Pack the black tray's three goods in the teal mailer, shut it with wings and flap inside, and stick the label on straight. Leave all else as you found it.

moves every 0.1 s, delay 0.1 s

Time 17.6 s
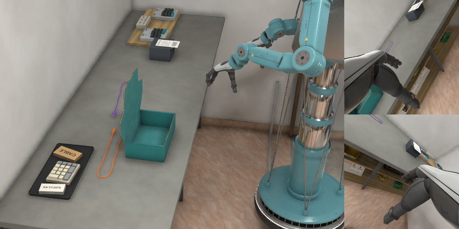C533 R594779791500600500416500555096t515488623i521606624m504606625e684726801 L554770719500600500584500445096t515512623i521394624m504394625e621706652

hold
R503498508 L494492502500498500500t500498500i500501500m500501500
R509495522 L484480504500496500500t500493502i500505501m500503500
R516492538 L473467507500494500500t500498501i500502501
R520490550 L465457510500491500500
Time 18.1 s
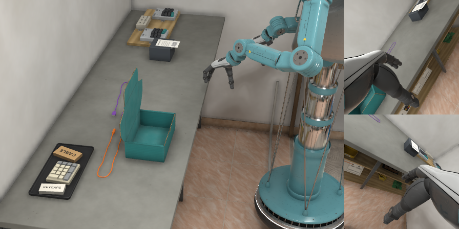C533 R596777797500600500416500555096t515488623i521606624m504606625e686726804 L550764720500600500586500449096t515508624i521398625m504396625e618706652

R523488556e526496544 L461452511500490500500
R525486558e527492548 L459449511500490500500
R527485558e530489544 L459449511500489500500
R500500501500500500500 L500500501500500500500
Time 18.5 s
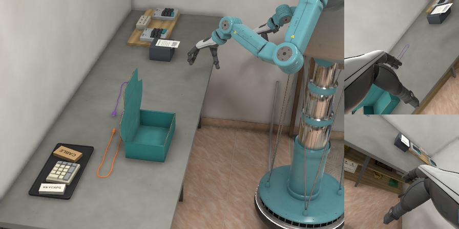C533 R605773816500600500416500555096t515488623i521606624m504606625e697725820 L532743724500600500592500462096t515509624i521397625m504397625e604706659

hold
hold
hold
R499501501
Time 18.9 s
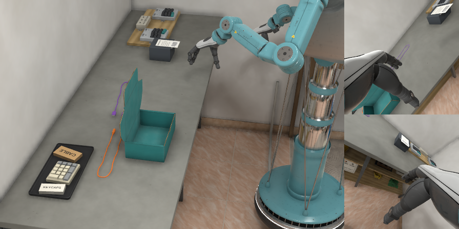C533 R605772816499600499416500554096t515488623i521606624m504606625e697725820 L535746724500600501592500460096t515509624i521397625m504397625e604706659

hold
R497498497 L494493502500499500500
R493495492 L485482505500496500500
R491493488 L475469507500493500500
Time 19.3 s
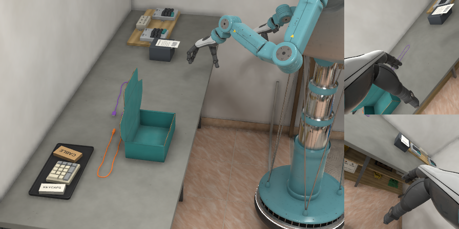C533 R604772815500600499416500555096t515488623i521606624m504606625e697725820 L533744725500600501592500461096t515509624i521397625m504397625e603706659

R491492486501500500500 L467459508500491500500
R491492486 L461453510499490500500
R491493487 L459451511499490500500
R494495491 L461451511500490500500
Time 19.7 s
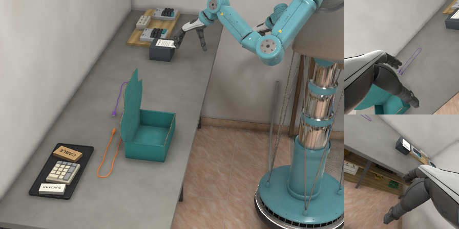C533 R600768809500600500416500555096t515488623i521606624m504606625e693726816 L518726728500600500597500474096t515509624i521397625m504397625e589704668

R497497495 L462451511500490500500
L467458509500492500500
L475468507500494501500
L485481505500496501500
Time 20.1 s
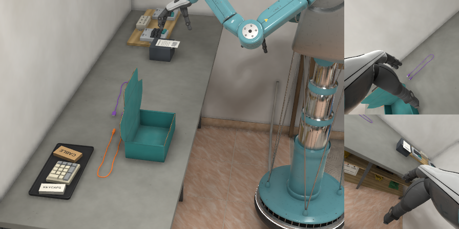C533 R599767807500600500416500555096t515488623i521606624m504606625e690726814 L503707732501600500599499487096t515509624i521397625m504397625e573695683

L494491502
hold
hold
hold
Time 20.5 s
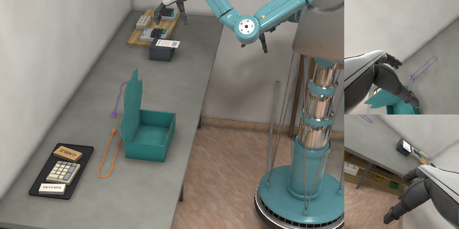C533 R599767807499600500416500555096t515488623i521606624m504606625e690726814 L501703733500600500599500490096t515509624i521397625m504397625e569692686

B500502500
B500507499
R500500500 B500513499
B499520498
B499527497
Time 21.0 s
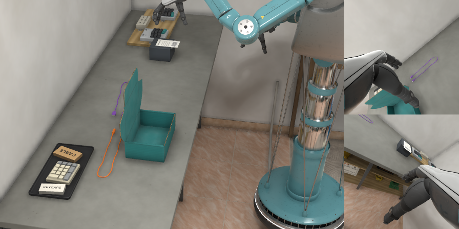C533 R598767806499600500416500555096t515488623i521606624m504606625e689726812 L499703732500600500599500489096t515509624i521397625m504397625e568692684

B499533497
B499539497
B499544496
L499501499 B499549495
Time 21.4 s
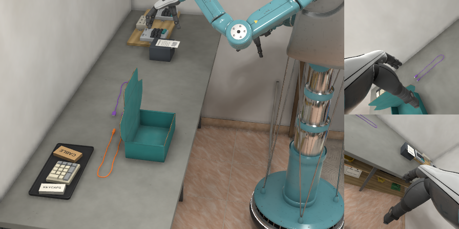C533 R591767794499600500417500556096t515488623i521606624m504606625e682726800 L492703721500600500599500488096t515509624i521397625m504397625e560692673

B498554495
B498558494
B498561494
B499565494
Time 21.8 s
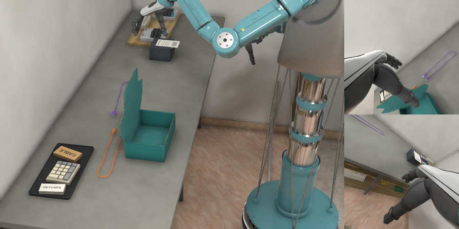C533 R579767775499600500418500557096t515488623i521606624m504606625e671726779 L479703703500600500599500487096t515509624i521397625m504397625e546692654

B499567494
B498569493
B498570493
B498571493
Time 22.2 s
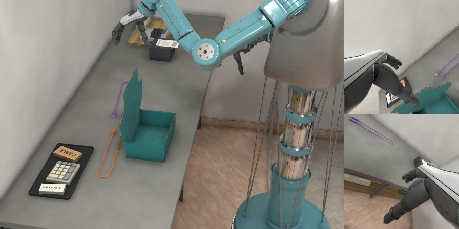C533 R562767748500600500419500559096t515488623i521606624m504606625e651726747 L459703679500600500599500484096t515509624i521397625m504397625e524692626

B498571493
B498570493
B498568494
B498566494
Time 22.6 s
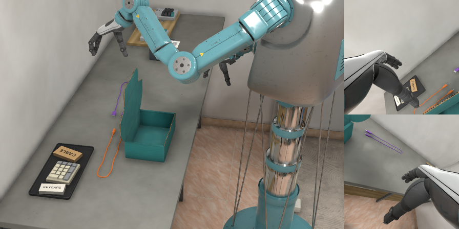C533 R545767724500600500420500560096t515488623i521606624m504606625e634726721 L441704657500600500598500482096t515509624i521397625m504397625e504692602

B499564494
B499562494
B498558494
B498553495
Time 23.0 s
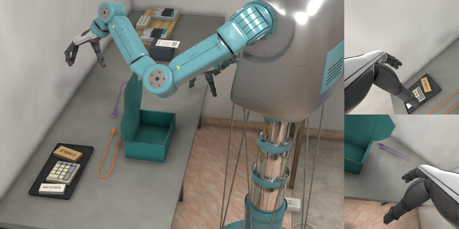C533 R529767702500600500421500562096t515488623i521606624m504606625e619726698 L424704637500600500598500481096t515509624i521397625m504397625e487692582

B499548496
B499544496
B499538496
B499532497
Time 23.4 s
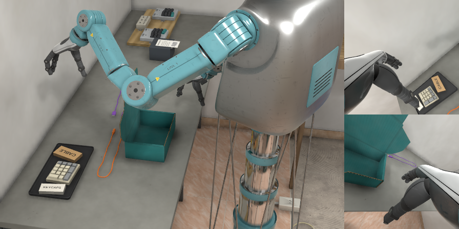C533 R517767686500600500422500563096t515488623i521606624m504606625e608726682 L412703623500600500598500479096t515509624i521397625m504397625e474692567

B499526497
B499520498
B500513499
B500506500
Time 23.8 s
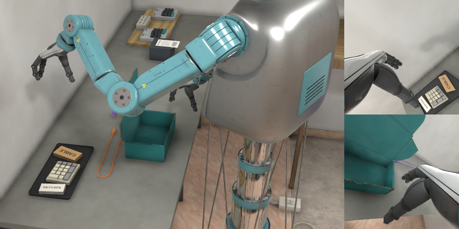C533 R512767679500600500423500564096t515488623i521606624m504606625e604726675 L406703616500600500598500478096t515509624i521397625m504397625e469692561

hold
hold
hold
hold
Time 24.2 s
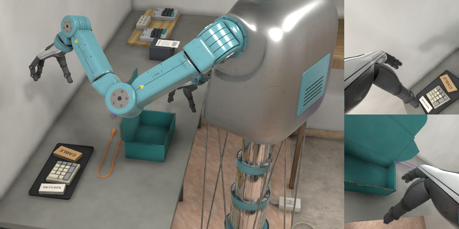C533 R511767678499600500423500564096t515488623i521606624m504606625e603726674 L405703615500600500598500478096t515509624i521397625m504397625e468692560

R501500501 L499501499
R511497510e510498514 L497504496t500501500i500499500m500499500
R522494521e521496522 L495508491
R532491532e532494525 L495511489500501500500
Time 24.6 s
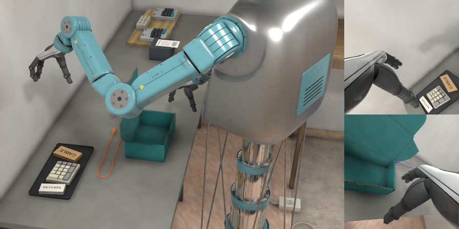C533 R514766681500600500423500564096t515488623i521606624m504606625e607725679 L404705614500600500598500479096t515510624i521396625m504396625e469692559

R539490539e540491527 L495511490
R543489542e544486529 L496506494
R544488543e545480530
R544488543e545475529
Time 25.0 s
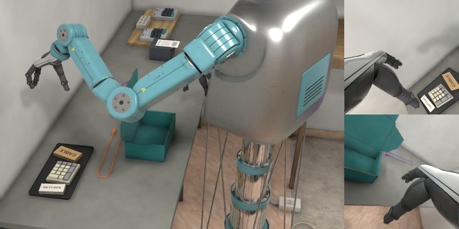C533 R529763695499600500423500563096t515488623i521606624m504606625e621722688 L402708610500600500597500478096t515510624i521397625m504396625e470693557

R544488543e544469528
R543488543e543463527
R543489542e541457526
R543489542
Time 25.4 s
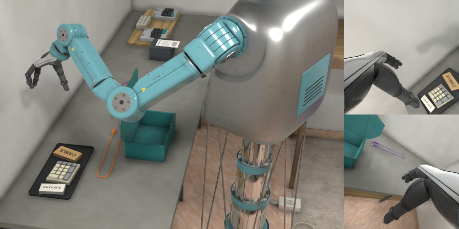C533 R550757716499600500423500563096t515488623i521606624m504606625e645703704 L402708610500600500597500478096t515510624i521397625m504396625e470693557

R541489540
R534491533
R525493525
R513496514
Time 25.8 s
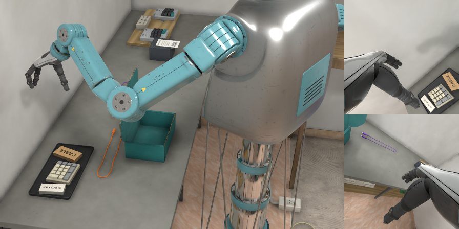C533 R566752732499600500423500563096t515488623i521606624m504606625e657684711 L402708610500600500597500478096t515510624i521397625m504396625e470693557

hold
hold
hold
R501502500 L500501500
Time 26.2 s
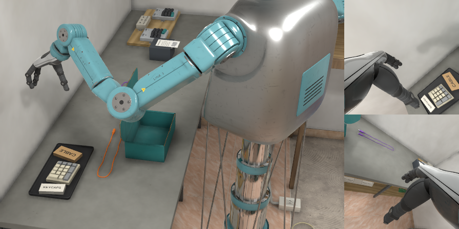C533 R568752734499600500423500564096t515488623i521606624m504606625e657682712 L402708610500600500597500478096t515510624i521397625m504396625e470693557

R501505500500500499500e500506499 L500504500e500505500
R500509500e500512499 L500509500e500511501
R499512500e500516498 L500513500e500516502
R500516500e501519498 L500517500e500519502
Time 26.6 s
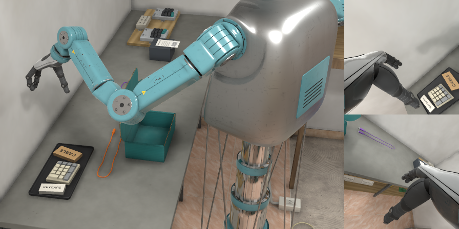C533 R568755734500600500423500564096t515488623i521606624m504606625e657687711 L402712610500600500597500478096t515510624i521397625m504396625e470697557

R500521500e501523497 L500521500e500522501
R500524500e500526497 L500525500e500524501
R500527500e499528496 L500528500e501526500
R500527500e500527496 L500527500e501525501
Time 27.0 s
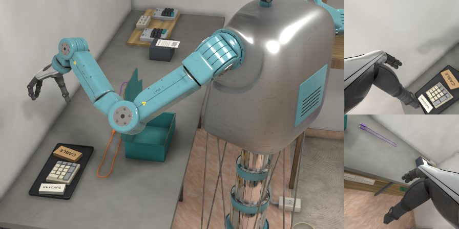C533 R568766734500600500423500564096t515488623i521606624m504606625e657698710 L402722610500600500597500478096t515510624i521397625m504396625e470707557

R500521500e500522498 L500521500e499522501
R500519500e500520499 L500518500e498521501
R500520500e500521499 L500520500e498521501
R500522500e500522499 L500522500e499522501
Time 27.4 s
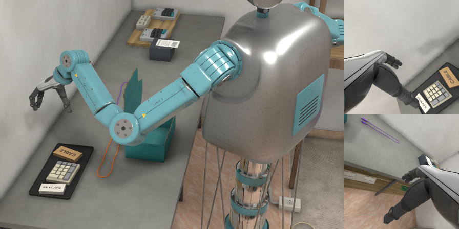C533 R568774734500600500423500564096t515488623i521606624m504606625e657705709 L402730610500600500597500478096t515510624i521397625m504396625e470715557

R500521500e500521499 L500521500e498522501
R500521500e500522499 L500521500e498522501
R500520500e500521499 L500520500e498522501
R500521499e500522499 L500521500e498522501
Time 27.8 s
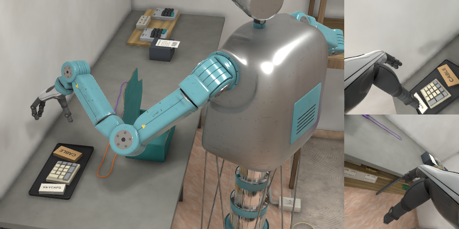C533 R568783734500600500423500564096t515488623i521606624m504606625e657714709 L402740610500600500597500478096t515510624i521397625m504396625e469724557

R500521500e500522499 L500521500e498522501
R500521500e499522499 L500522500e498523501
R500522500e499523498 L500523500e498523501
R500521500e500522498 L500521500e498522501
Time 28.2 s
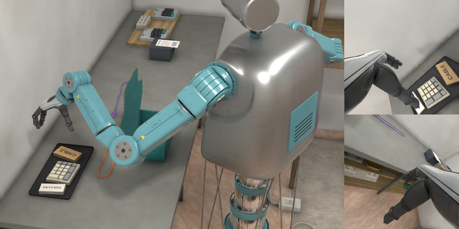C533 R568794734500600500423500564096t515488623i521606624m504606625e657726708 L402750610500600500597500478096t515510624i521397625m504396625e469737558

R500521500e499521498 L500521500e498522501
R500520500e499520499 L500520500e497521501
R500520500e500521499 L500520500e497522501
R500521500e499523498 L500521500e497523501
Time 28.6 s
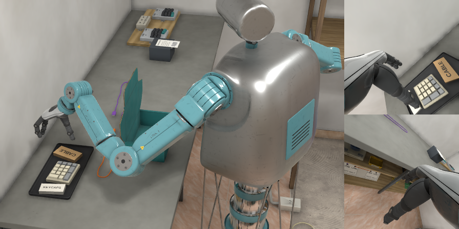C533 R568801734500600500423500564096t515488623i521606624m504606625e657733707 L402758610500600500597500478096t515510624i521397625m504396625e468744558

R500522500e499524497 L500522500e497523501
R500521500e499523497 L500522500e497523501
R500522500e499523496 L500521500e497523501
R500521500e499523496 L500521499e497523501
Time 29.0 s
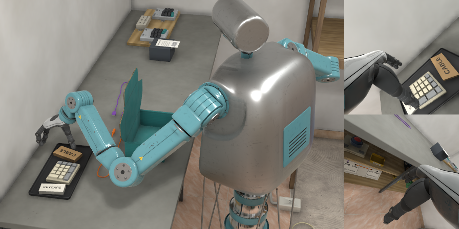C533 R568812734500600500423500564096t515488623i521606624m504606625e657745706 L402769610500600500597500478096t515510624i521397625m504396625e467757558

R500520500e499523495 L500520500e497523501
R500519500e500523495 L500519500e496522501
R500516500e500521496 L500515500e495521501
R500512500e500517496 L500511500e496516501
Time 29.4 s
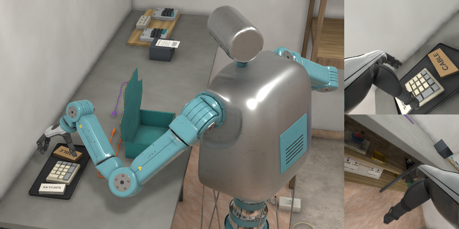C533 R568819734500600500423500564096t515488623i521606624m504606625e656753704 L402776610500600500597500478096t515510624i521397625m504396625e466765558

R500507500e500512495 L500506500e498509501
Re500507495
hold
hold
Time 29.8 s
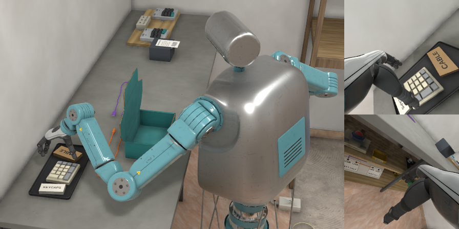C533 R568821734500600500423500564096t515488623i521606624m504606625e657758702 L402778610500600500597500478096t515510624i521397625m504396625e465769558

L501515500t500499500i500501500m500501500
L503527501i500501500
L503533501i500499500
L502534501
